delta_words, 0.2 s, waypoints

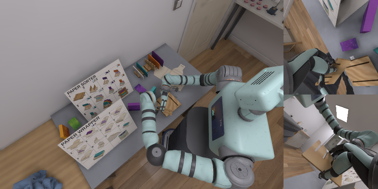R 140 933 371, -20 70 -68, -23 -71 -67, 61, tips 12 1 105, 20 76 105, 5 73 105. L 106 926 365, 55 69 47, 18 -65 74, 0, tips 13 -33 105, 22 -45 106, 6 -47 105. Base. Camera 1107, 1 89 45, 100 -1 0

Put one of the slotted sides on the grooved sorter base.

R up 1 away 2 open 11t501492500i500507500m500510500 L right 0 close 1t504474488i496511496m499510495 B500500500
